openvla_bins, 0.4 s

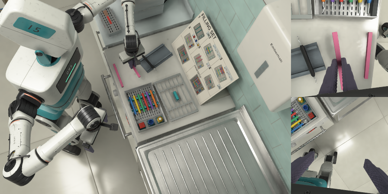R -199 158 1251, -3 35 93, -36 87 -34, 128. L -71 -177 1674, -1 33 94, -86 47 -18, 11. Base. Camera 1576, 3 -35 -93

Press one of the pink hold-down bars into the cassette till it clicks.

128 128 128 128 128 128 255 141 171 110 144 102 36 0 128 128 128
